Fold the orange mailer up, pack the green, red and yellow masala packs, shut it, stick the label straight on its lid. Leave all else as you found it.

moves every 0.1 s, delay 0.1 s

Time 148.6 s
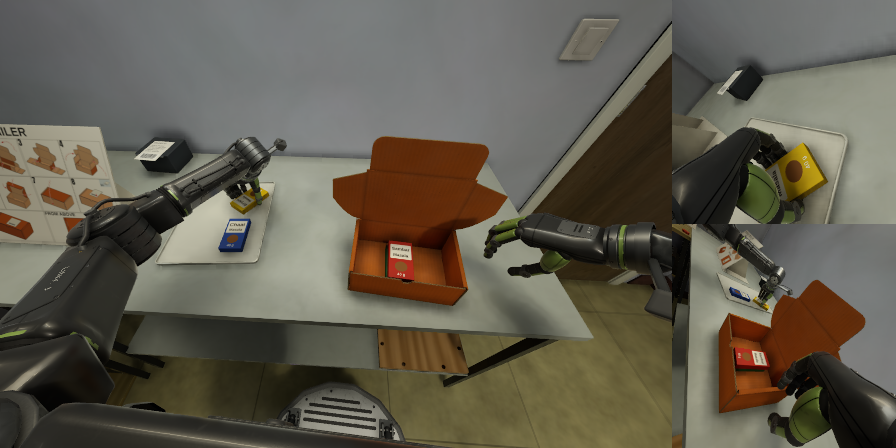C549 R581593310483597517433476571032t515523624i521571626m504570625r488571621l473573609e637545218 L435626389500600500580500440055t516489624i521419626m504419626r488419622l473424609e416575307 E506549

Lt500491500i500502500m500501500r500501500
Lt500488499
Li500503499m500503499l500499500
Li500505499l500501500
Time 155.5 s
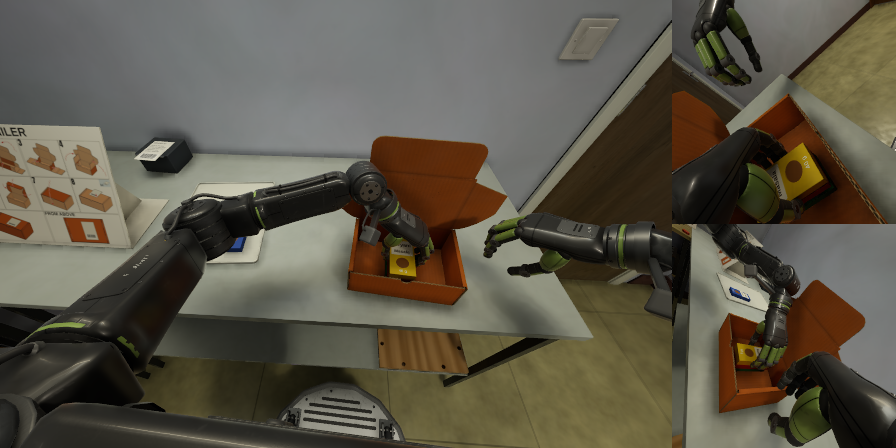C549 R581593311483597517433476571032t515523624i521571626m504570625r488571621l473573609e636545218 L541617327500600500401500516056t515489625i521418625m505418626r487419622l473422609e445577314 E506549

Lt500511500i500490500m500490500r500490500l500485499
Lt500508500i500493500m500493500
Lm499496500
hold
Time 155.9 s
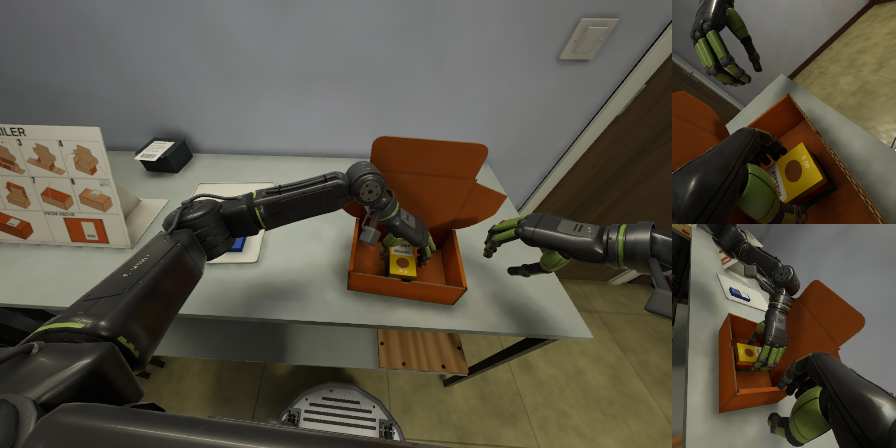C549 R581593311483597517433476571032t515523624i521571626m504570625r488571621l473573609e636545218 L541617327500600500401500516074t515498625i521409625m505409626r487409622l472408608e445577314 E506549

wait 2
Lt500499500
L499498499
L498493499
L498485499
L497473498
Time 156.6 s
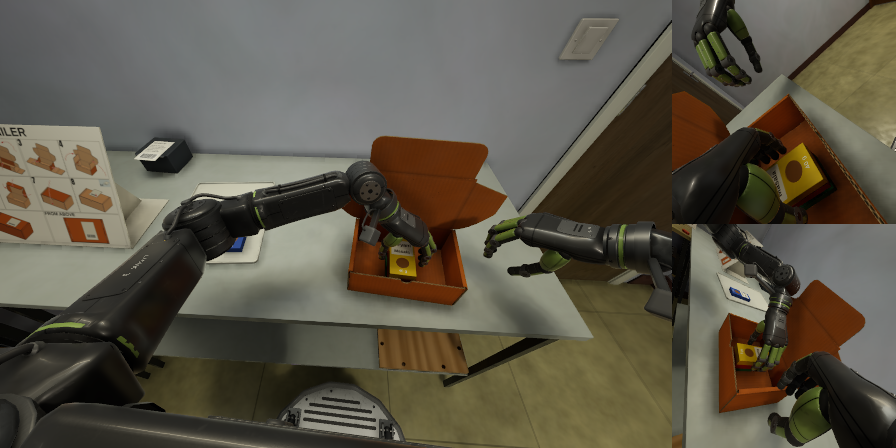C549 R581593311483597517433476571032t515523624i521571626m504570625r488571621l473573609e636545218 L541615327500600500401500516074t515498625i521408625m504409626r487408622l473408608e445576314 E506549

L494465497t500494500i500507500m500507500r500507500l500507501
L483466497500498499500t500489500i500512500m500512500r500512500l500513501
L470472497500496498500t500489500i500512500m500512500
L456481495500494496500t500490500i500512500m500512500r500512500
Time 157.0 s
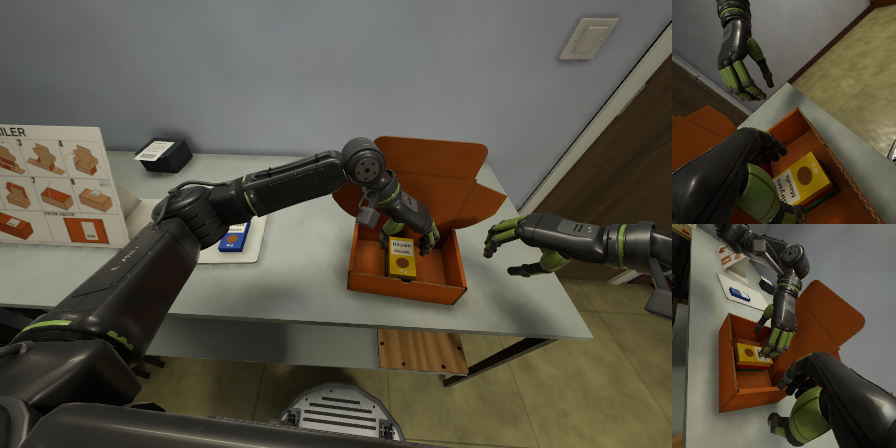C549 R581593311483597517433476571032t515523624i521571626m504570625r488571621l473573609e636545218 L536602326501600500401501514059t515491625i521417625m504417626r487417622l473419611e438571315 E506549

L446488494499492495500t500490500i500512500m500513500r500512500l499507499
L441491495499492496500t500491500i500512500m500513500r500512500l500510500e439500480
L441492495499492496500t500490500m500506500l500511500e441498475
L444493494499492496500t500490500i500506500m500505500r500506500l500505500e444498470
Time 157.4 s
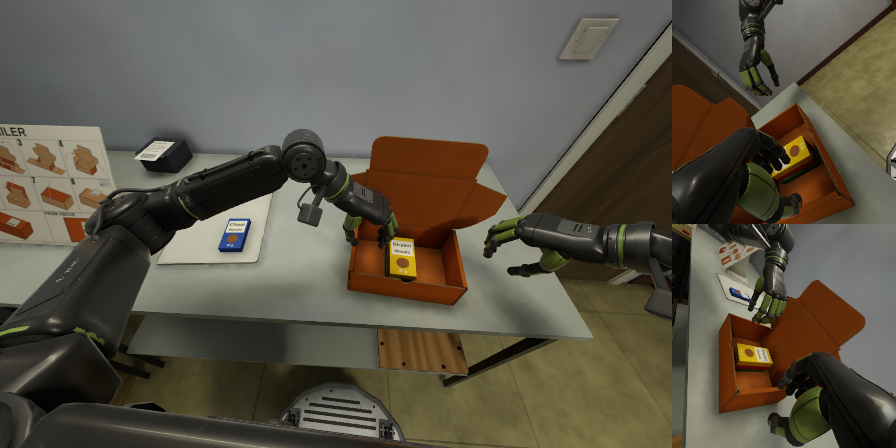C549 R581593311483597517433476571032t515523624i521571626m504570625r488571621l473573609e637545218 L513597324508600501400508502033t515480625i521431626m504432626r487430622l473429609e412571306 E506549

L450494494500493496500t500496499i500503499m500503499l500503500
L462494496500495497500t501486496i500510498m500507498
L476497498499497499500t500495498i500503499m500502499
L489498499t501487497i500506499m500503499
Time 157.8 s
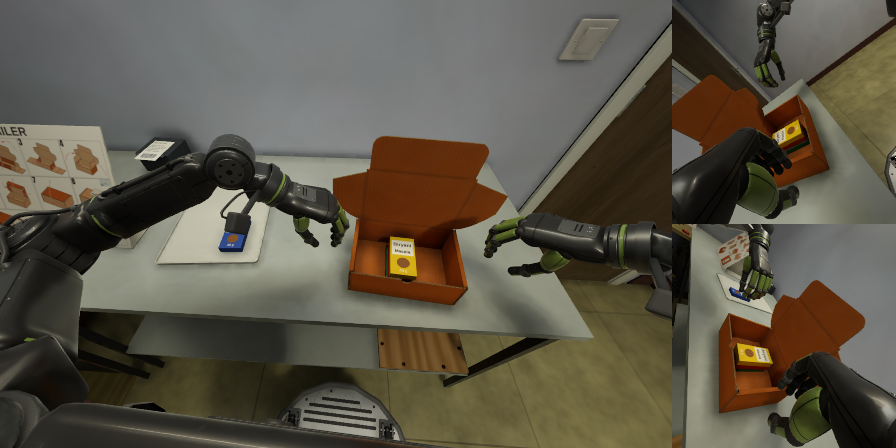C549 R581593311483597517433476571032t515523624i521571626m504570625r488571621l473573609e637545219 L494594322514599502401514493015t516468623i521439624m504437625r487435622l473433609e396570295 E506549

L497499500500499500500t500502501i500498501m500499501
Lt500495499i500503500m500502500
Lt499508502i500495501m500498501
L499499499t499506502 B499499500
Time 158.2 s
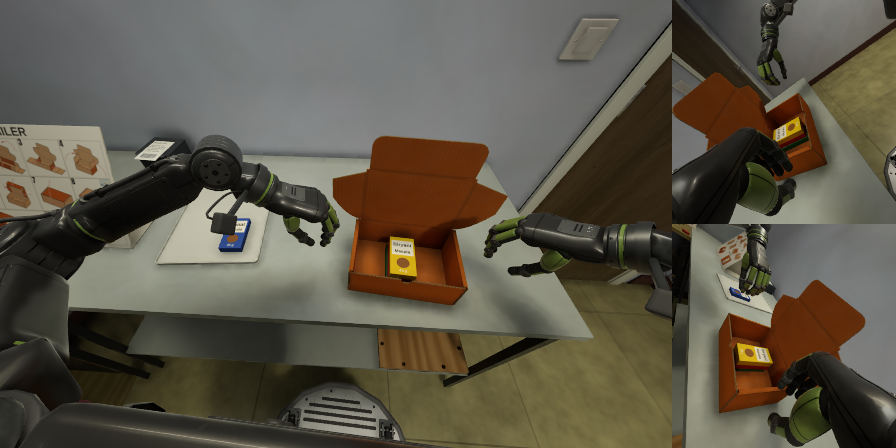C549 R581593311483597517433476571032t515523624i521571626m504570625r488571621l473573609e637545218 L493594322514599502401514491011t516465622i521440625m504438625r487435622l473433609e395570294 E506549

B492494497
B481484493
B469475490
B461469488
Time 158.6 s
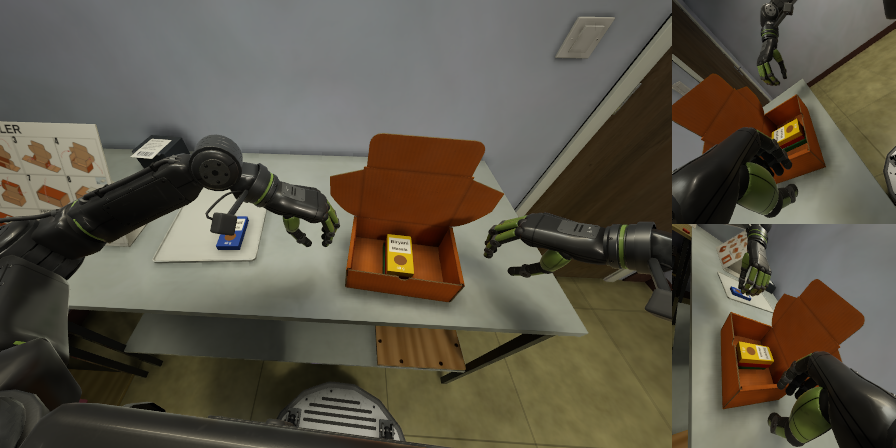C549 R581593310484597517433477571032t515523624i521571626m504570625r488571621l473573609e640544213 L493595321514599501401514491020t515471624i521436625m504436625r487435622l473433609e399570290 E506549

B457467486
B460468486
B467473489
B478482493
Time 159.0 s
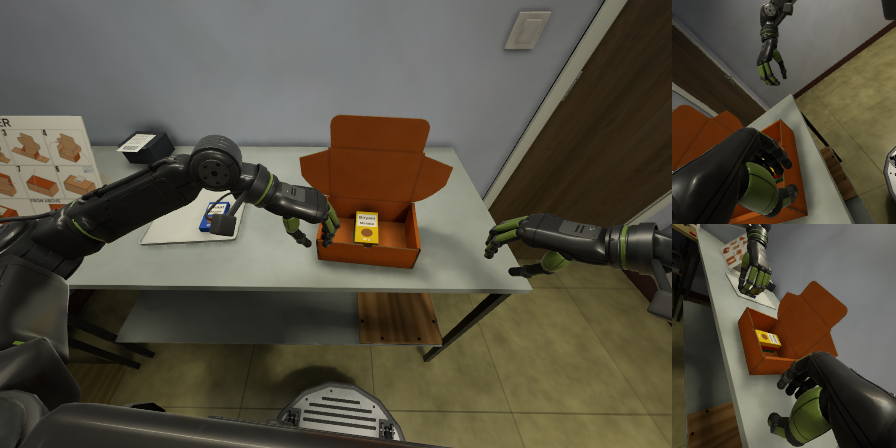C549 R581593311483597518434475571032t515523624i521571626m504570625r488571621l473573609e637545218 L492594323513599502401513492020t515471624i521436625m504436625r487435622l473433609e396570295 E506549

B491493497
hold
hold
hold
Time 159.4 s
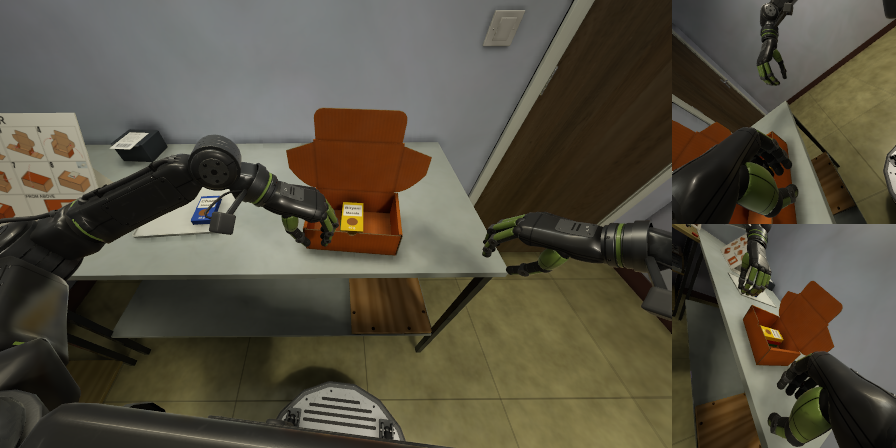C549 R580593311483597517433476571032t515523624i521571626m504570625r488571621l473573609e637545220 L492594323514599502401514491020t515471624i521436625m504436625r487435622l473433609e395570294 E506549

hold
hold
hold
hold
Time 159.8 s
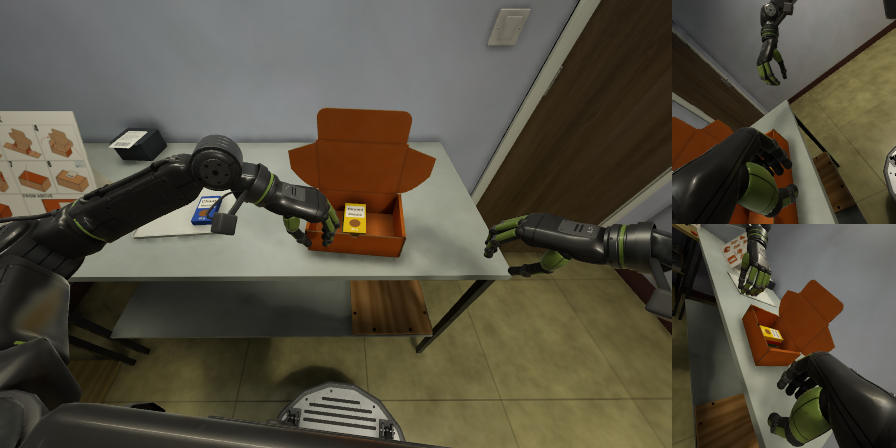C549 R581593311483597518433476571032t515523624i521571626m504570625r488571621l473573609e637545219 L493594322514599502401514492020t515471624i521436625m504436625r487435622l473433609e395570294 E506549

hold
R492499504502500502500t500504500i500495500m500496500r500496500l500496500 L495495505500497497500t500505500i500496500m500495500r500496500l500495500
R484498507504500504500i500494500 L491488512499494495500t500506500i500494500m500494500r500494500l500494500
R473497513506499506500t500504500m500496500r500495500l500495500 L484481520498490491500
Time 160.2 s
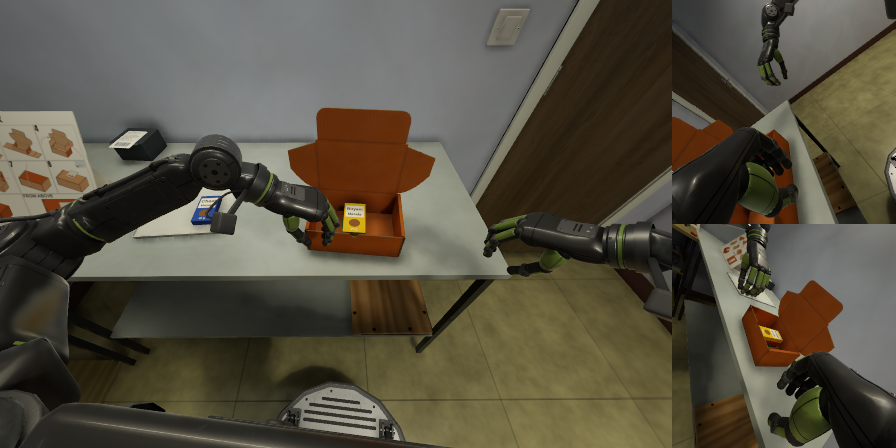C549 R580593311482597519434474570031t515524624i521570626m504570625r488570621l473572609e637545219 L492593323515599502402515490021t515471624i521435625m504435625r487434622l473433610e395570293 E506549

R464497519509499508500t500501500i500499500m500499500 L479474528498487487500m500497500
R458497522511499510500t500507499i499496499m500498500 L476471533498484485500
R456497523511499511500t500502500i500499500 L475469534498483484500
R455497524511499511500t500507499i500495499 L475468534498483484500
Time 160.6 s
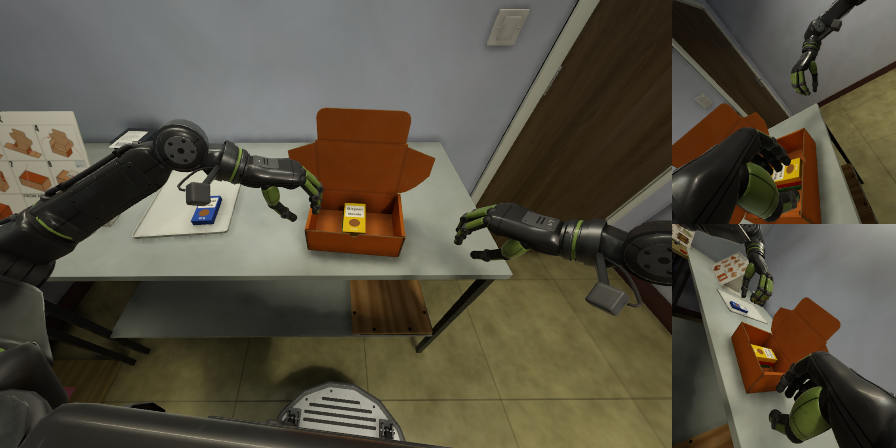C549 R563592321469590531437456564020t515530624i521564625m504566625r488565621l473567609e637558232 L484581337535594504412534468032t515476624i521430625m504430625r487429622l473427609e387568286 E506549

R456497524512499511500t500498500i500501500m500501500 L476468534497483484500
R456496524512499512500m500499500 L477469534497483484500
R457497524512499512500t500497501 L478470533497483485500
R458498523511500511500m500499500 L484474531493484485500
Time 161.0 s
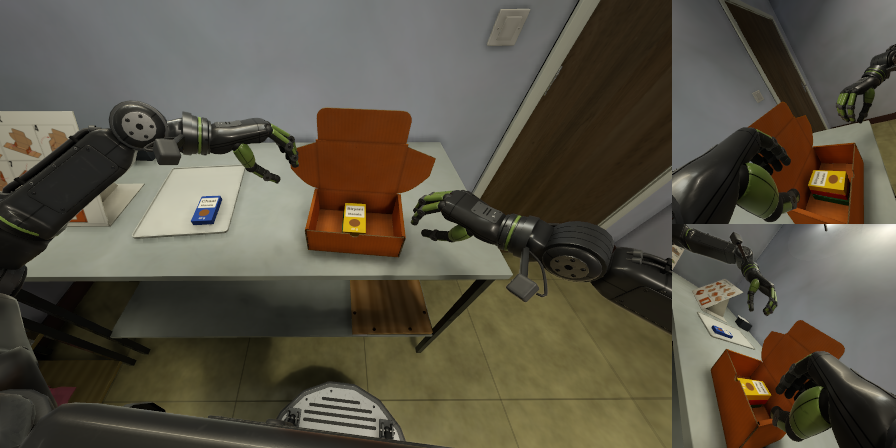C549 R542591332454577544445436554019t515530624i521564625m504565625r488565621l473567609e631576248 L474567352554583512433551446032t515476624i521430625m504430625r487429622l473427609e385567282 E506549

R459501522511500510500 L493479529488485484500e504496507
R464508518509500507500 L503485527483487484500
R469514512506500505500 L510490525480489484500
R477518506 L513493523478490483500
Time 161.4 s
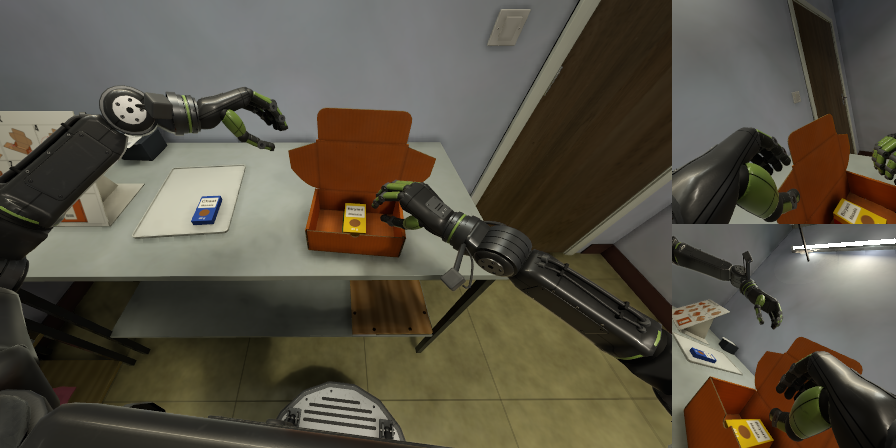C549 R524593341444564553454423544020t515529624i521564625m504564625r488565621l473567609e617597256 L473559365571570509460550423032t515476624i521430625m504430625r487429622l473427609e389566287 E506549

R483519502 L514493522477490483500
R490513500 L514493521478490484500
R496507499 L513494520480491485500
L510495515485493489500
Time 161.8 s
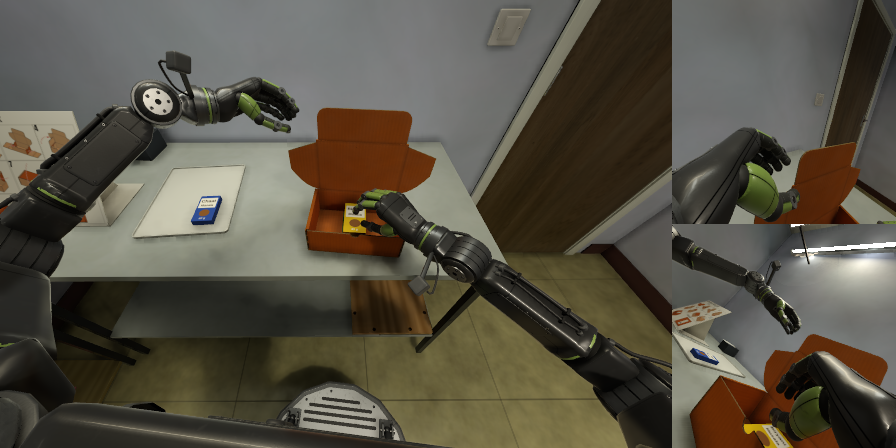C549 R518600343443562554455422543020t515529624i521564625m504564625r488565621l473567609e612602257 L478556374584554500480531407032t515476624i521430625m504430625r487429622l473427609e393566292 E506549

L507496509490496493500
L503497503495498497500
L501499499499499499500
hold
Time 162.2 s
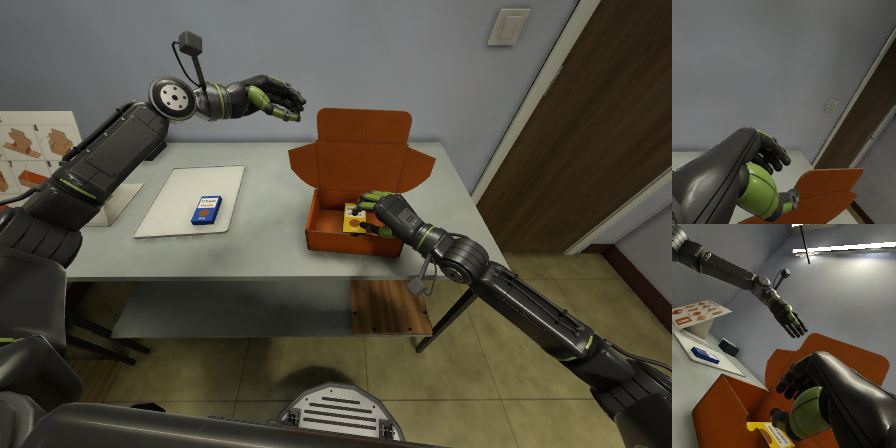C549 R517600343443562554455422543020t515529624i521564625m504564625r488565621l473567609e611603256 L481554379590543498490517402032t515476624i521430625m504430625r487429622l473427609e396566296 E506549

L500499499
hold
R500501499 L504500499
R500504499 L508502498
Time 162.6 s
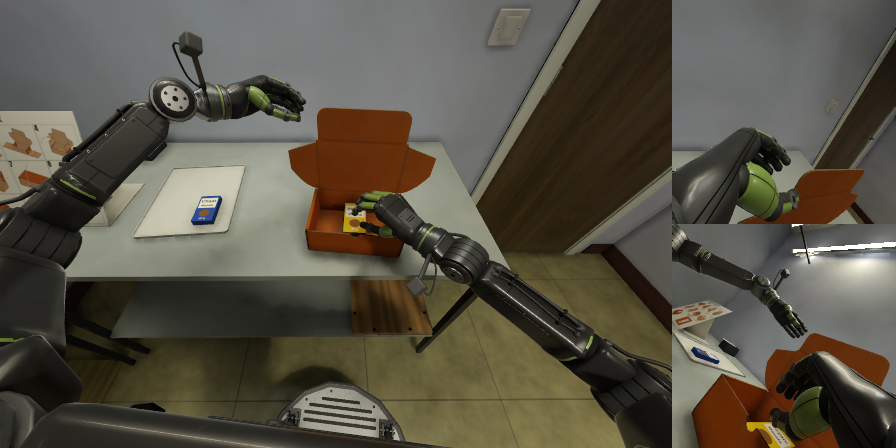C549 R517600343443562554455422543020t515529624i521564625m504564625r488565621l473567609e612603256 L481555379590543499490517402032t515476624i521430625m504430625r487429622l473427609e396566296 E506549

R501508499501501501500 L515506498
R501510499 L520508499e507500506
R501508499 L523509498
R501505499 L522508498t500494500i500504500m500505500r500506500l500504500
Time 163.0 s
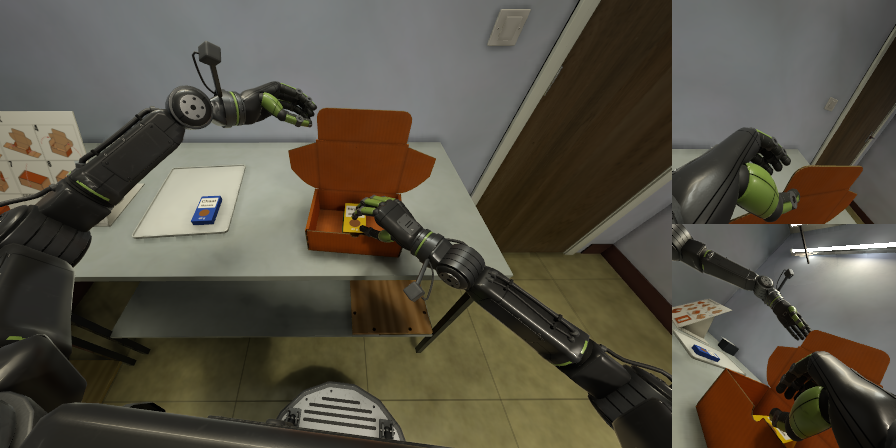C549 R518604343443561555456421543020t515529624i521564625m504564625r488565621l473567609e611604255 L488558379590543499490517402032t515476624i521430625m504430625r487429622l473427609e398567297 E506549

R501503499 L517507498500501500500
L512505499i500504500m500505500r500506500l500505500
Lt500495500i500505500m500505500r500506500l500505500
L502499499m500505500r500506500l500505500
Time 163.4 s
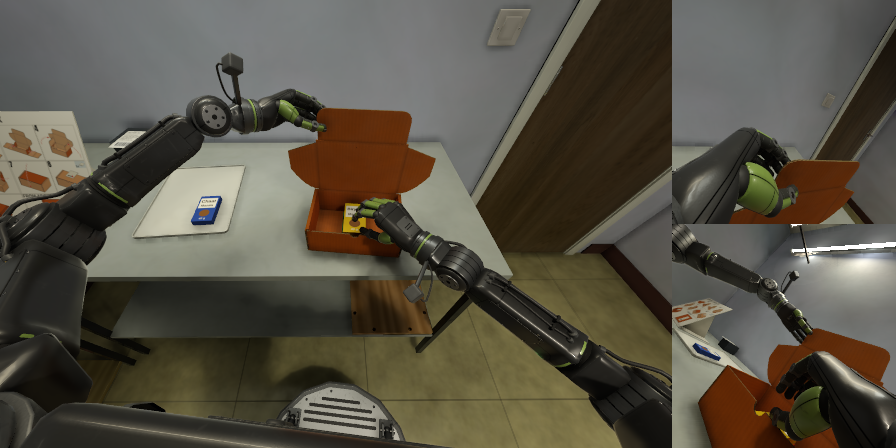C549 R518606343443561555456421542019t515530624i521564625m504564625r488565621l473567609e611604255 L495561379590543498489517402020t515470624i521434625m504435625r487436622l472433610e402568300 E506549

Rt499498500 Lt500496500i500505500m500505500r500506500l500506500
Lt500496500i500505500m500505500r500506500l500506500
Lt500496500i500505500m500505500r500506500l500506500
Lt500496500i500505500m500505500r500506500l500506500
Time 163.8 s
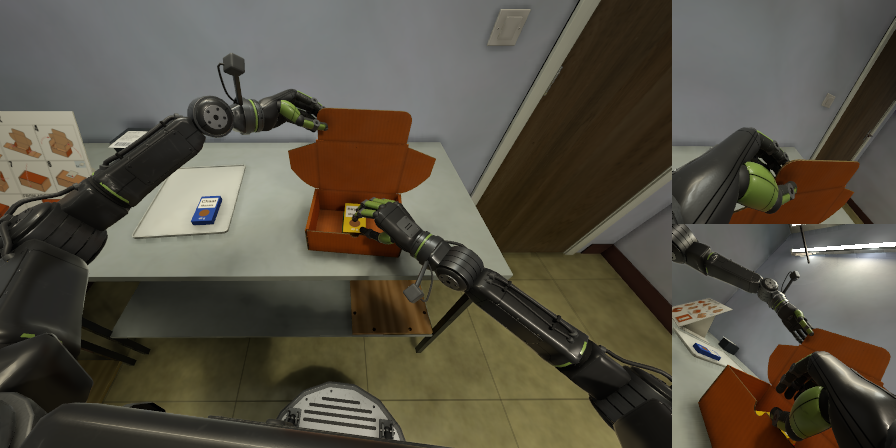C549 R518606343443561555456421543019t515530624i521564625m504564625r488565621l473567609e611604255 L495561379590543498489517402011t515466624i521440625m504441625r487443622l472439610e402568300 E506549

Lt500495500i500505500m500506500r500506500l500506500
Rt499497500 Lt500495500i500505500m500506500l500505500
Lt500495500i500506500
Rt499497501 L500500498501500500500t500499500i500501500m500501500r500503499l500504500
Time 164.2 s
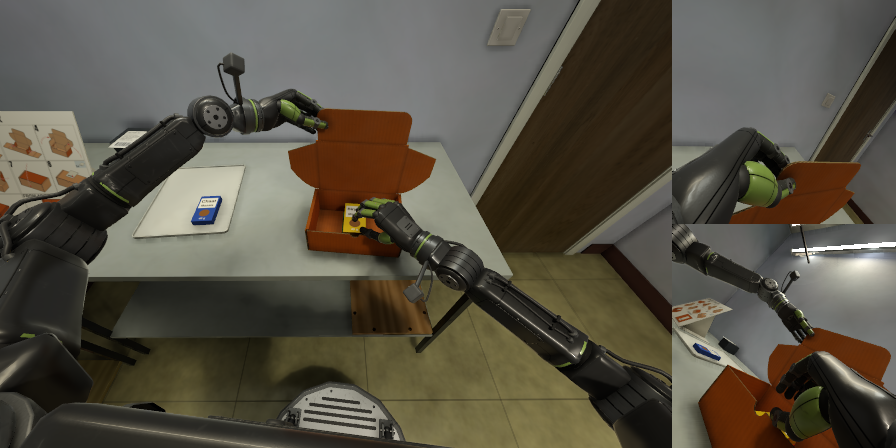C549 R518606343443561555456421543019t515530624i521564625m504564625r488565621l473567609e611604255 L495561379590543498489517402001t515462625i521445626m504447626r487449622l472446610e402568300 E506549

L500500498506500499500t501487495i499507497m501503498
Rt500497501 L501501497512500499500t503475488i499513494m501506496
L500502497519499498500t504467482i498518491m501509494
L500503496525500497500t503469484m500508495
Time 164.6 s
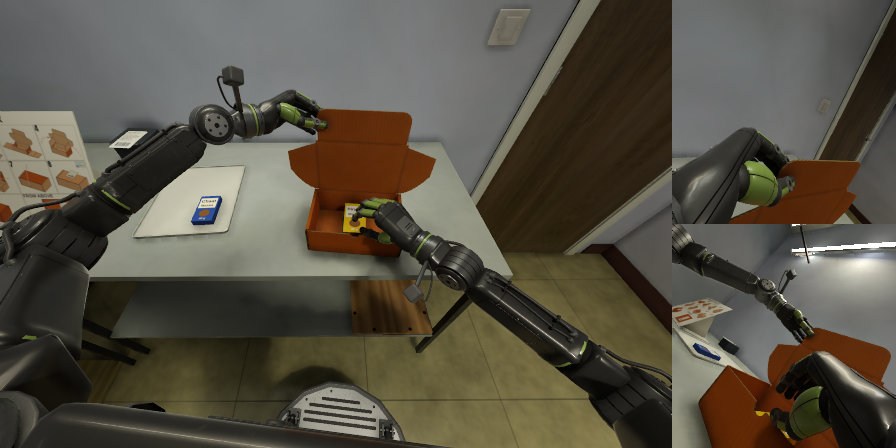C549 R518606343443561555456421543019t515530624i521564625m504564625r488565621l473567609e611604255 L495561378591542503490530405000t516459624i522445626m504448625r487451621l472449610e401570299 E506549

L500503495527500497500i496520491m500509496r500501500l500501500
L501502494527500496500t498470484i492520490m500507497
Rt500496500 L500503492526500497500i492521490m501505498
L499506491523500498500i495524489
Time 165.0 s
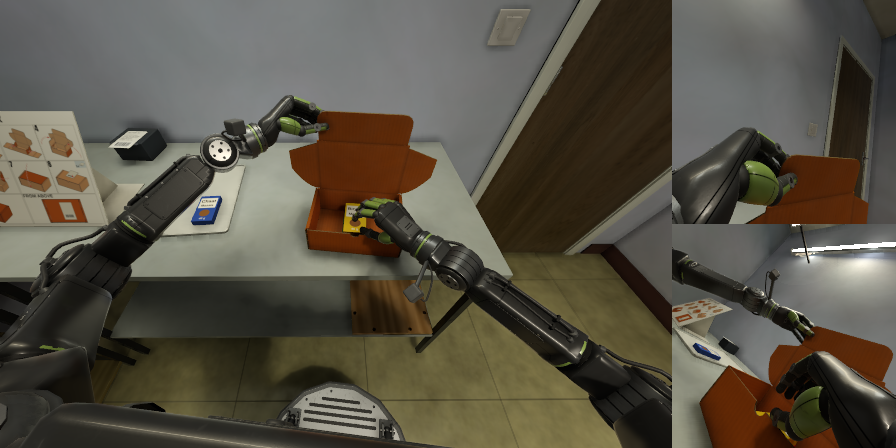C549 R518606343443561555456421543019t515530624i521564625m504564625r488565621l473567609e611604255 L495563377593532520492568427000t520456623i520443626m504451624r487452621l472450610e407591293 E506549

Rt500496501 L498508491521500498500t497473486
L498510491520500497500
Rt500496501 L498512492521500497500
Rt501496501 L498514492522499498500t493475487i497526488
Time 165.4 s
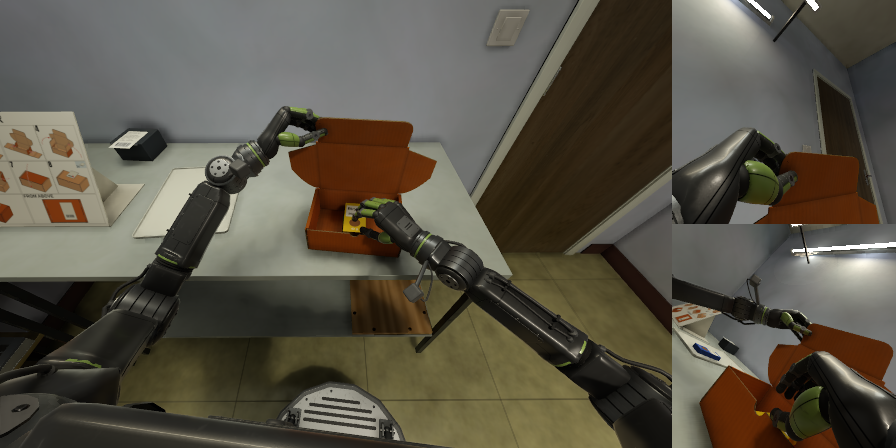C549 R518606343443561555456421542019t515530624i521564625m504564625r488565621l473567609e611604255 L494564373594521528495587452000t522455623i523441627m505451624r487452621l472450610e423609287 E506549

L498517493523499498500
Rt501495501 L498519495523500498500
R499500500 L499519496521500498500t493478488i498527487m500509496e529509498
L499518497519500498500t493478488m500511494r501504498e521504501
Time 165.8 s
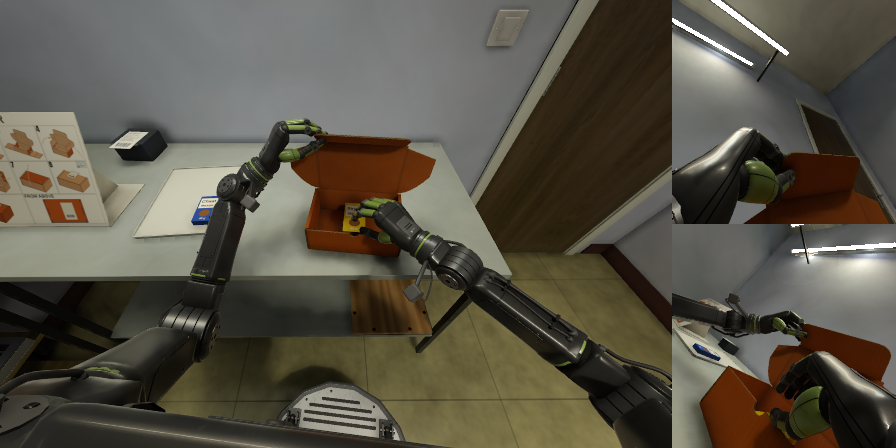C549 R518605343443561555456421542019t515530625i521564625m504564625r488565621l473567609e610604256 L494568371594508534498598480000t520454622i520441627m504447626r487452622l472450610e435615284 E506549

L498518498517501498500
L498517499515501499500t493477487i497525488r502508496
L499517500512501499500
L499516501511501499500t493475487i497522490m502513494
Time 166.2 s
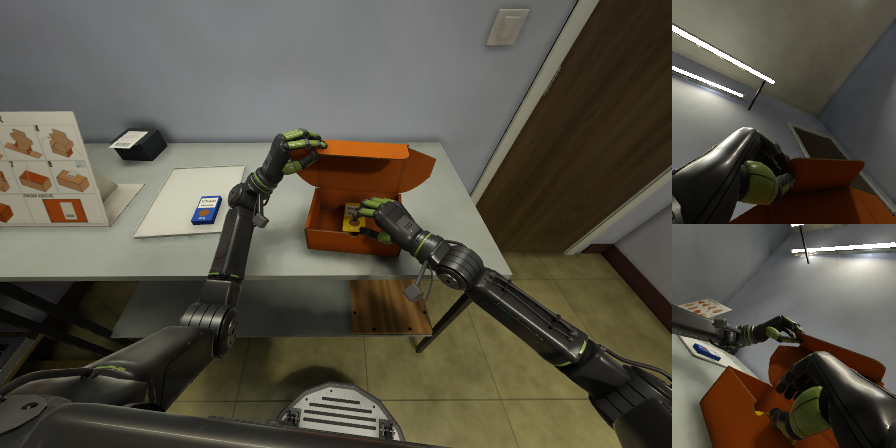C549 R517605343443561555456421542020t515529625i521564625m504564625r488565621l473567609e610604256 L494573369594495534502600509000t518457623i522445626m502446626r486447623l472450610e445615286 E506549

Rt500495500 L499516502510501500500
L499517503509501500500i498520490m503514493r503513494
L499517504508501500500
L499516504506501500500t495473486i499518491r504516492
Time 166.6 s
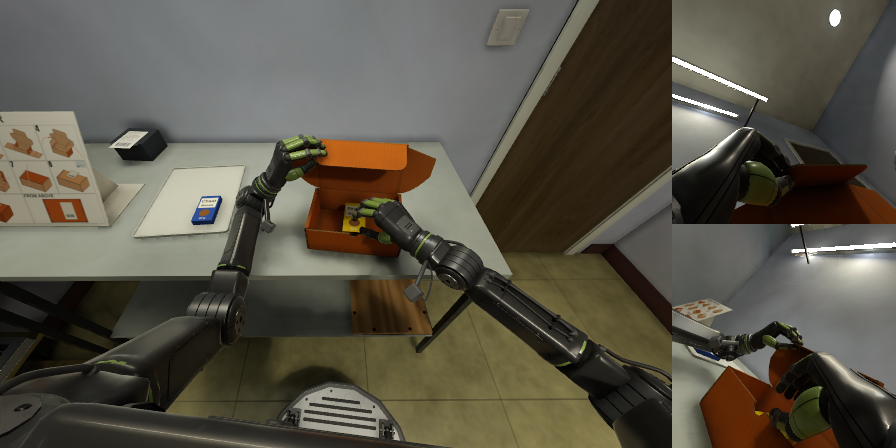C549 R517605343443561555456421542020t516529624i521564625m504564625r488565621l473567609e610604256 L494577370593487533503596526000t515459624i520447625m505445627r485443624l472450610e448611291 E506549

L499514503504501501500
L499512502501501501500i500516492m499513493
Rt499495501 L498510501
L498509500498502501500
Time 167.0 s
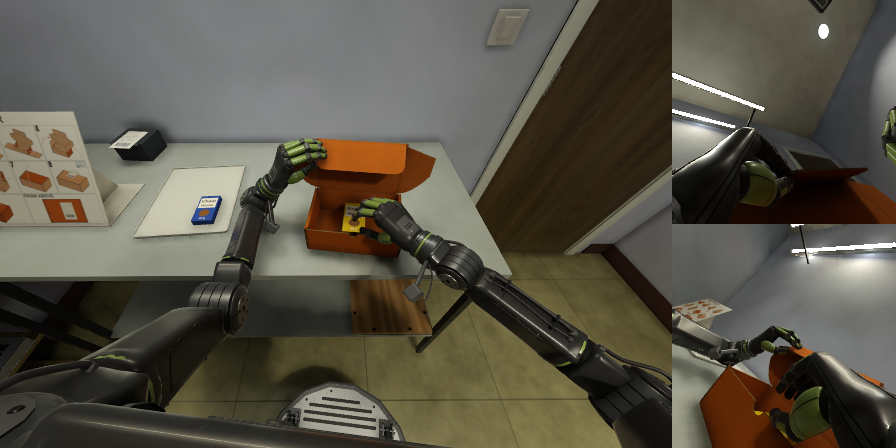C549 R517605343443561555456421542020t516529624i521564625m504564625r488565621l473567609e610604256 L494579371593484533504594533000t512459624i521449624m503444627r487441625l472450610e448609293 E506549

L498508500t500472486i499513494m502515492r503519491
hold
L498507501496501501500t500478490i499509496m502512494r502513495
L498505500494501502500t500493497i500503498m499505498r501505498
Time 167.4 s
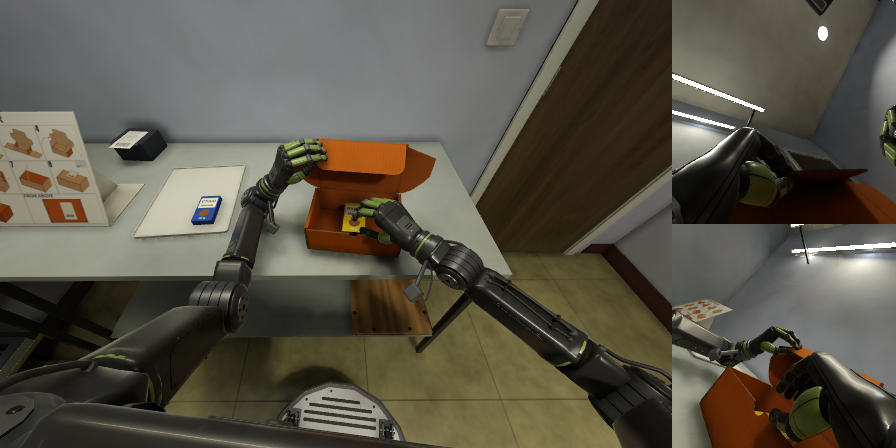C549 R517605343443561555456421542020t515529624i521564625m504564625r488565621l473567609e610604256 L494579371593484533504594533000t512459624i521449624m506444627r486440625l472450610e448609294 E506549

Rt499496501 L498501499491501502500t500501500i501499500m497499500r500499500l500499500
L498496497487501502500t500503500i500497500m498497500r501498500l500497500
L498490495483501502500t500505500i501496500m499495499r501496499l499495500
L498486494482501502500t502508500i500491500m500492499r501495499l500487500e486513483
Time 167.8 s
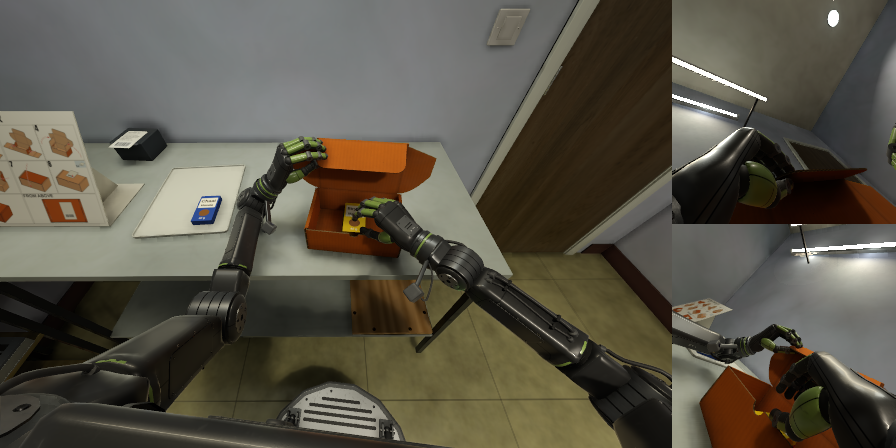C549 R518605343443561555456421543020t515529625i521564625m504564625r488565621l473567609e611604255 L494577370594492534502599517005t512462624i522444625m503440627r487437625l472448610e447614287 E506549

R499498499 L499484495481501502500t502506500i500492500m500495498r501496498l500490500
R499494499 L499485496480501502500t502511501i500484500m501491499r500493498l501483500
R501489499500500500500 L499486497480501502500t502509500i499486499m501495499r500495498
R506482498498501498500t500501500 L499487498481500502500t501507500i498488499r500497499l500492499
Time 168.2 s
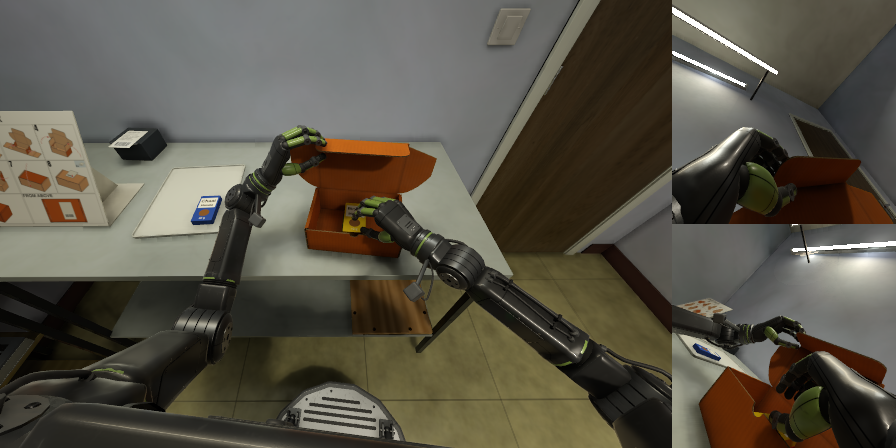C549 R518603343443562555456421543023t514526625i521564625m504564625r488565621l473567609e611604255 L494572369594506534499599487028t514473624i522428625m504431626r487430622l473431610e439617282 E506549

R513477496494502494500t501498499i500505500m500505500r500505500l500505500 L498488498481500502500t501503500i499500500r500500499
R524474494488502489500 L492487496480500502500i500505501
R533473493484503485500 L485487495480500502500i500507501
R540473496483503486500t500499500 L477488495479499502500e442476497
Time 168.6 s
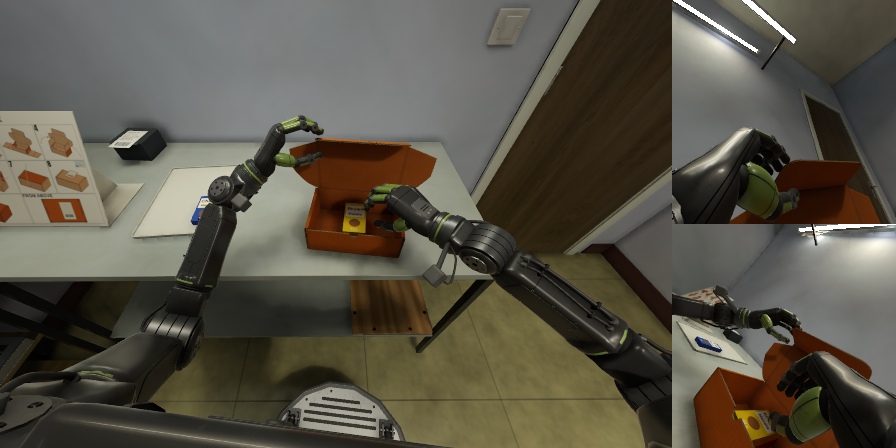C549 R528593341456577545447437556029t515524624i521569625m504569625r488570621l473572609e619591259 L490568368593519530495591458031t515476624i521429625m504430625r487430622l472428609e423614280 E506549

R542475500484501490500 L473489496478498503500
R540479505487499497500 L478492500479496504500
R536483510491499503500 L486497504480495504500
R532485512493499506500 L490499505481494505500
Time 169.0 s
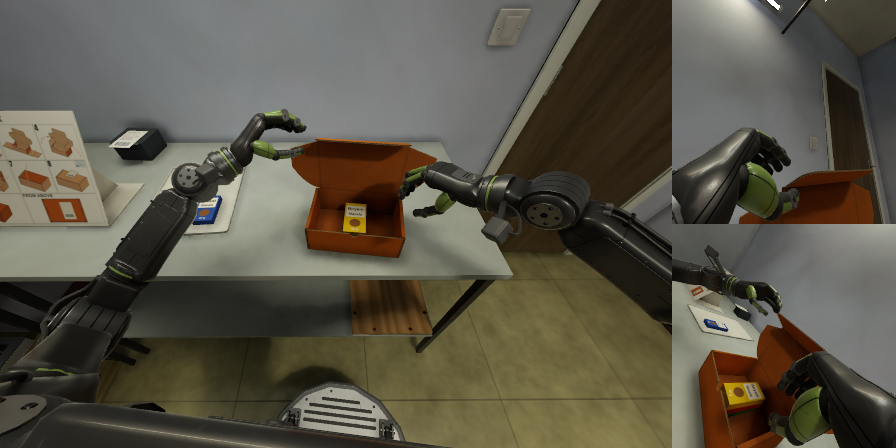C549 R545585342462587531443452567030t515524624i521569625m504569625r488570621l473572609e627577259 L482565368591531528494575435030t515476624i521431625m504430625r487430622l472428609e403601280 E506549

R526488510495499506500 L491500505484494504500
R521491508496499505500 L492500504487495503500e479454503
R519492507496499505500 L494501503488496503500e493478503
R519491507496499505500 L495501504488495503500e501497503
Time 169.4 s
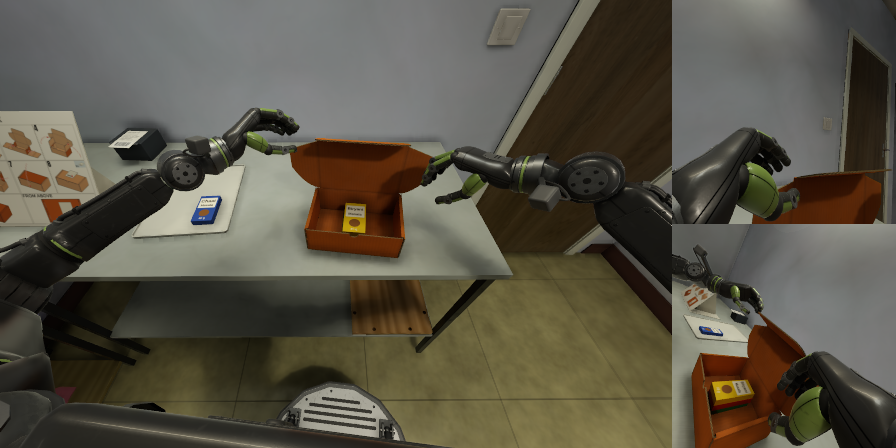C549 R556580347453586523446452570030t515524624i521569625m504569625r488570621l473572609e629574257 L477566370586544527497557418030t515476624i521431625m504430625r487430622l472428609e387574282 E506549

R519491510495500505500 L494501506486494504500e504503504
R521490516491504508500 L491501509480492507500
R520490522486510510500 L488501512474489508500
R512494525483516511500 L488502513473489508500
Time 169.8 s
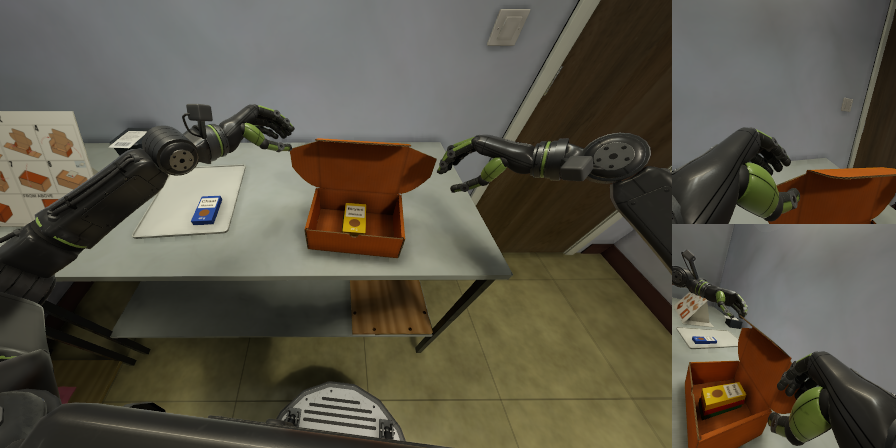C549 R565576353444582514457457579030t515524624i521569625m504569625r488570621l473572609e627573261 L473568374578558522504530405030t515476624i521431625m504430625r487430622l472428609e389573286 E506549

R503497526481519510500 L489504513475492508500
R500497526480521510500 L493508512481499507500
R499497526480521510500 L497510511487506506500
R499498524481520510500 L501512509494512504500
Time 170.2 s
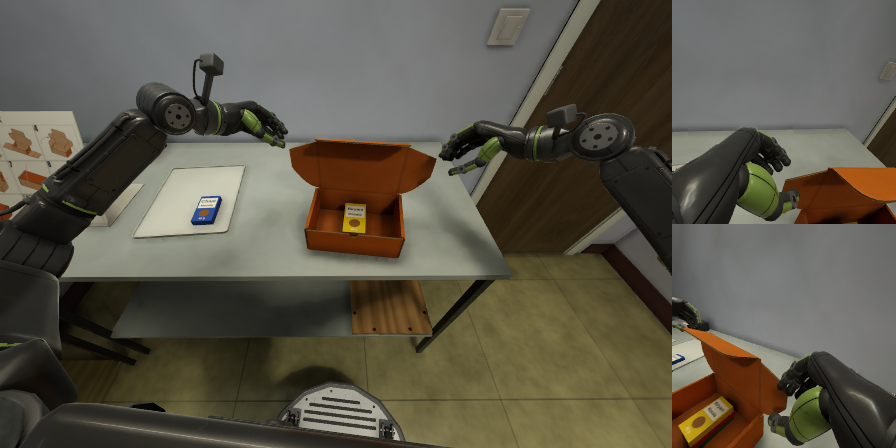C549 R565575365435576508489480597030t515524624i521569625m504569625r488570621l473572609e623570269 L470572379571570504505501400030t515476624i521431625m504430625r487430622l472428609e395568294 E506549

R499498521484518508500 L503511506498513501500
R499498515488513506500 L502507503500510500500
R499498508493508504500 L501502501501506500500
R500499502497504501500
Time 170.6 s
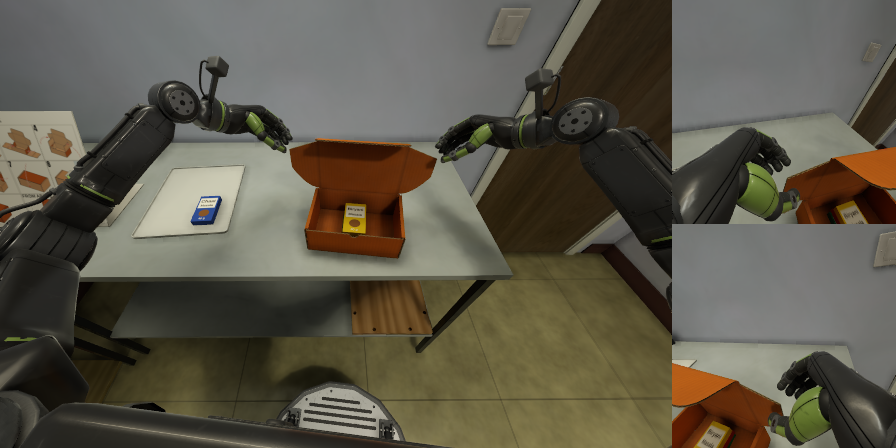C549 R565574372430571507508498600030t515524624i521569625m504569625r488570621l473572609e620568274 L471575381570571493490500400030t515476624i521431625m504430625r487430622l472428609e399569297 E506549

R500499499
R500498498500500500500 L500499499
R500499499
hold
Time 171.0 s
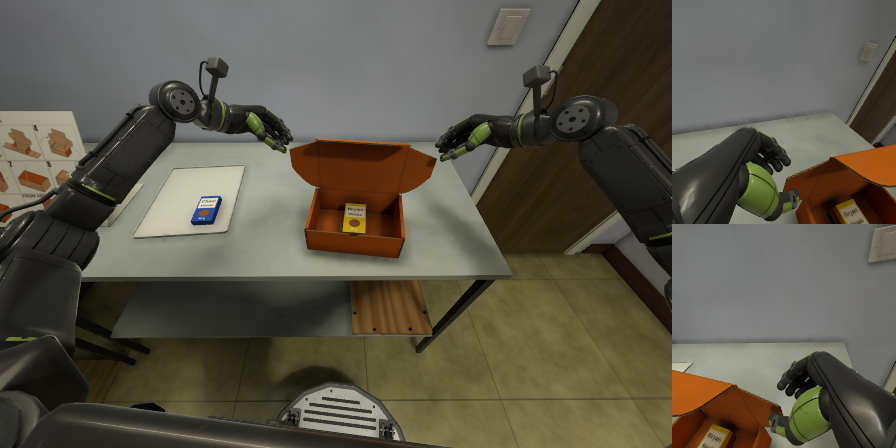C549 R565574372430571508511500599030t515524624i521569625m504569625r488570621l473572609e620567275 L471575381570571492489500401030t515476624i521431625m504430625r487430622l472428609e399569297 E506549

hold
L501499499
hold
hold
hold
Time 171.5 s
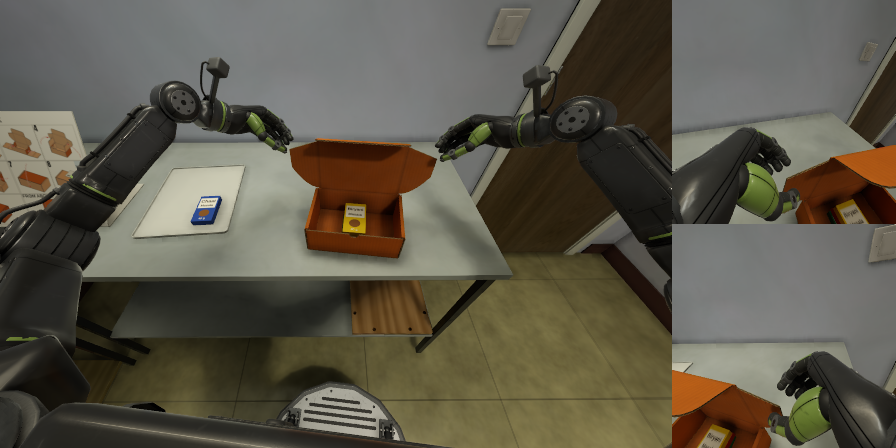C549 R565575372430571508511500599030t515524624i521569625m504569625r488570621l473572609e620567275 L471575381570571492489500401030t515476624i521431625m504430625r487430622l472428609e400569298 E506549

R497501499 L502502499
R494504499 L506505499
R490509499 L511509499500501500500
R487512500500501500500 L513511500
R486513500 L513512500
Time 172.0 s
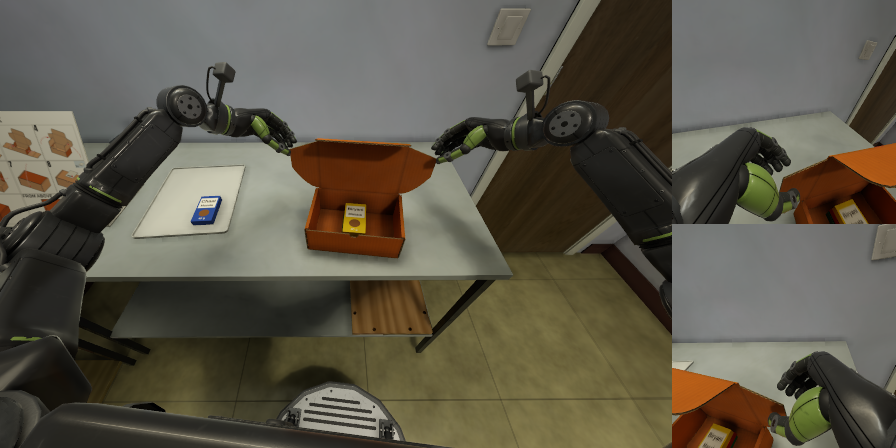C549 R562578372430571508511500599030t515524624i521569625m504569625r488570621l473572609e619569276 L475579381570571492488500401030t515476624i521431625m504430625r487430622l472428609e402571299 E506549

R488511499500501500500t500506500i500496500m500496500r500495500l500495500 L511510499500501500500t500495500i500505500m500505500r500505500l500505500
R492507499e499501501 L507505499
R496503499i500496500m500495500l500495500 L503501499t500495500i500505500m500505500r500505500l500505500
R498499499t500505500i500496500m500495500r500495500l500495500 Lt500495500i500505500m500505500r500505500l500505500
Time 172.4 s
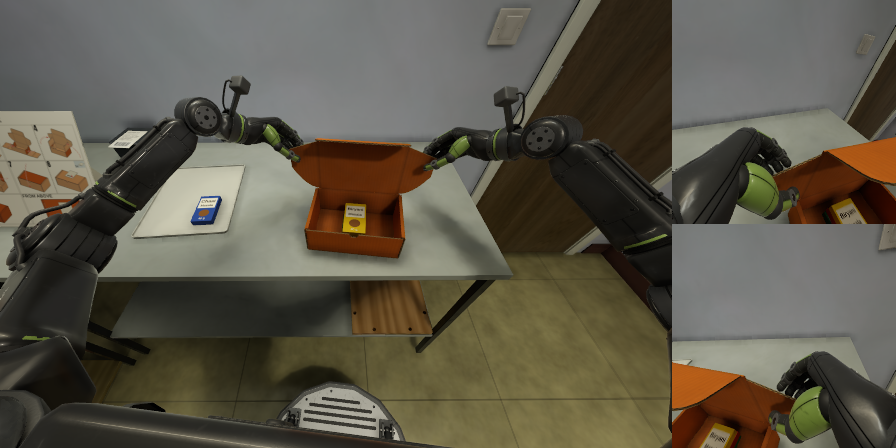C549 R557582373430571508512500599022t515529624i521566625m504566625r488566621l472568609e618570276 L479582382570571491487500401022t515472624i521435625m504435625r487434622l472432609e403573299 E506549

R499499499t500504500i500496500m500495500l500494500 Lt500496500i500505500m500505500r500505500l500505500
Rt500504500i500496500m500495500r500495500l500494500 Lt500496500i500505500m500505500r500505500l500504500
Rt500505500i500496500m500495500r500495500l500494500 Lt500495500i500505500m500505500r500505500l500504500
Ri500496500m500495500r500495500l500494500 Lt500495500i500505500m500505500r500505500l500504500
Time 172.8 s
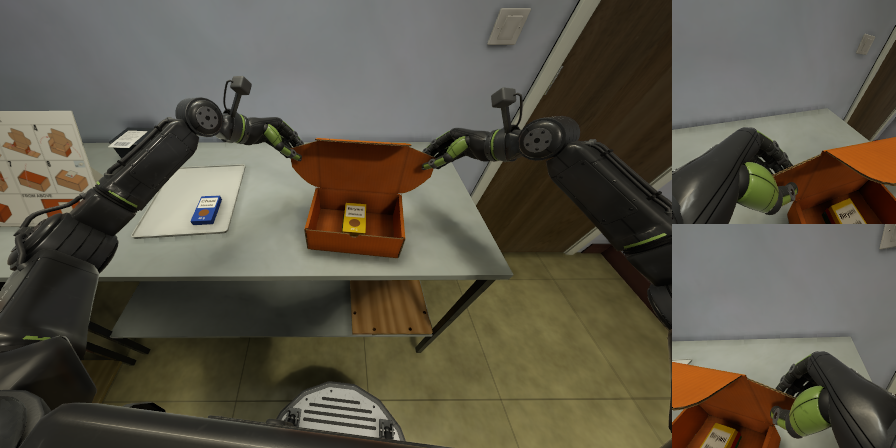C549 R557582373430571508512500599013t515533624i521562625m504561625r488561621l472562609e618570276 L479582382570571491487500401013t515468625i521440625m504440625r487439622l472437609e403573299 E506549

Rt500505500i500496500m500495500r500495500l500494500 Lt500495500i500505500m500505500r500505500l500504500
R500498498500501500500t500505500i500495500m500495500r500495500l500494500 L500499498500499500500t500495500i500505500m500505500r500505500l500504500
R499498497500503500500t500505500i500495500m500495500r500495500 L501499497500496500500t500495500i500506500m500505500r500505500l500504500
R498499495500508500500t500505500i500495500m500499500r500495500 L501499494500491500500m500504500l500504500
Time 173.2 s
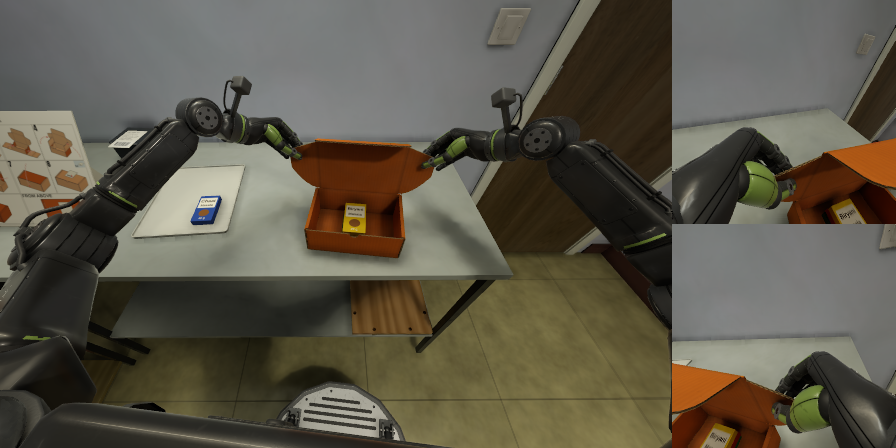C549 R557582373430571509513500599002t515538625i521556625m504555626r488555622l472554610e619570276 L479582381570571492489500401001t515462625i521446626m504446626r487446622l472443609e403573299 E506549

R497499492500513500500t500500499i500495500r500499500 L501499490500485500500t501488495i500506497m500503498r500505500l500506500
R496499489500519500500t501514495i500495498m501496498r500498499l500498500 L502500487500480500500t503475488i499512494m500505496r501504498
R494500487500524500500t503527488i499489494m501492496r501495498 L503500485500476500500t505466482i499516491m501508495r501506497l500504500e493499494
R493499487500526500500t505535482i499486492m501490495r501494497 L504499485499474500500r501507497e499501499
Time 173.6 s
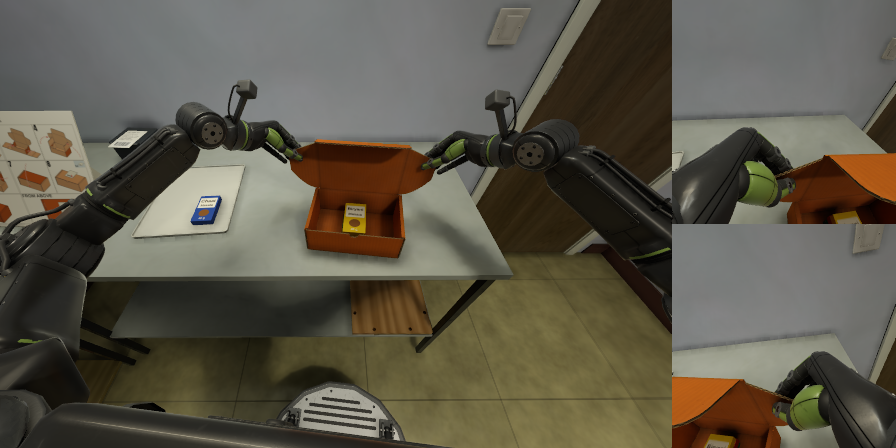C549 R557582370434571525535500593000t514539625i521552625m504554625r487554622l472552610e621570272 L479583378570571510514500401000t515460624i521448625m504447625r487447622l472449609e398573295 E506549

R492499488500527500500r501493497 L505499486499473500500i500517492m501509496r501506497l500502500e506505504
R491499489500527501500t505532483 L506500487500473499500
R490499490500527501500i497485493m500490495 L507500488500473499500
R489499491500527501500 L509500489500473500500t505469484r501505498
